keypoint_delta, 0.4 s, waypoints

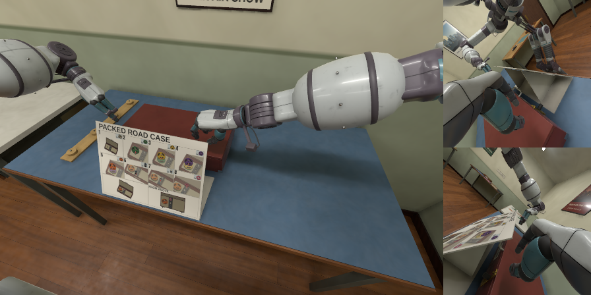R -64 441 450, -32 91 28, -91 -38 19, 15, tips 21 33 153, 23 83 155, 9 54 93. L -454 449 588, 26 96 6, -74 16 65, 14, tips 21 -34 153, 23 -82 155, 9 -54 93. Base. Head 15 48. Camera 660, 0 74 68, 100 0 0

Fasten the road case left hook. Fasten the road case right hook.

done
